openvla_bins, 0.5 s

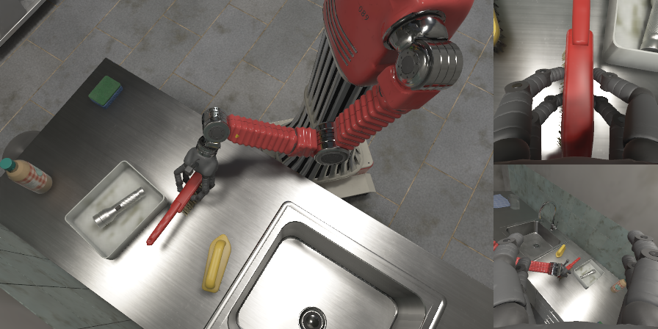R -103 -468 721, 3 100 -7, -94 0 -34, 126, tips 18 -74 147, 18 74 147, -18 74 147, -18 -74 147. L -163 76 1181, -35 76 55, -84 -51 17, 29, tips 18 26 146, 18 -19 146, -18 -14 144, -18 16 145. Camera 2107, 0 -32 -95

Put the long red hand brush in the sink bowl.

128 128 128 128 128 128 255 128 128 128 128 128 128 128 128 128 128 128 128 128 113 84 128 128 128 30 128 128 128 128 128 128 128 128 128 128 128 128
